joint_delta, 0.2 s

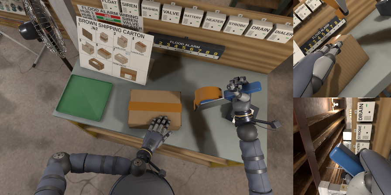R joints -15 46 20 112 25 13 151, 513 -419 399, 49 59 64, 83 -54 -14, 13, tips 15 8 124, 19 33 77, 7 39 65, -9 34 62, -15 23 83. L joints 45 11 -99 108 -17 -68 79, 393 -148 50, 35 -24 -91, -74 52 -42, 29, tips 56 -104 74, 27 -144 97, 4 -153 102, -17 -145 97, -40 -123 85. Torso joints 796. Base. Camera 233 -75 992, 37 -3 -93, -11 -99 -1

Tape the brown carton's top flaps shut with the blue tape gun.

R503504507507508485505501t500500500i500500500m501502495r501502494l502500500 L505496499494528504488485t500500500i501502503m505508508r500502502l500500500 B500500500
